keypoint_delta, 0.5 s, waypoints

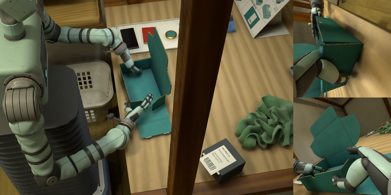R -70 1218 928, -20 19 96, 96 -18 23, 81, tips 12 15 101, 20 113 90, 3 117 96. L -56 1264 1141, 55 80 22, -35 -2 94, 6, tips 11 -30 104, 17 -48 104, 3 -49 105. Base. Camera 2082, -1 79 61, 100 1 0

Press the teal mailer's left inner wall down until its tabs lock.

R500500500499501500499501500t500500500i500501499m500500500 L498516500503499493499498505t503489497i500503499m500503498 B500500500
